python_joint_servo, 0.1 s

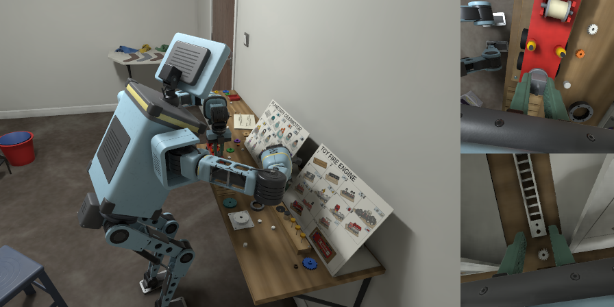R joints 122 62 -100 115 -113 74 -110, 529 -323 26, 33 -8 -94, -22 -98 0, 34. L joints 122 11 -86 117 92 -95 1, 354 -13 93, 1 2 -100, 97 -26 0, 19. Torso joints 343. Base. Camera -277 -1148 871, 45 73 -51, 86 -51 4
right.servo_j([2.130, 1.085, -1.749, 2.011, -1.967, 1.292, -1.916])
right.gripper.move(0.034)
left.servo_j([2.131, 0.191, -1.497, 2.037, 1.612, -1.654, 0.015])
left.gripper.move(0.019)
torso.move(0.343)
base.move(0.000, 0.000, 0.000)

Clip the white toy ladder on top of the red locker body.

right.servo_j([2.110, 1.076, -1.753, 1.991, -1.984, 1.271, -1.918])
left.servo_j([2.119, 0.191, -1.509, 2.034, 1.595, -1.647, 0.012])
left.gripper.move(0.000)
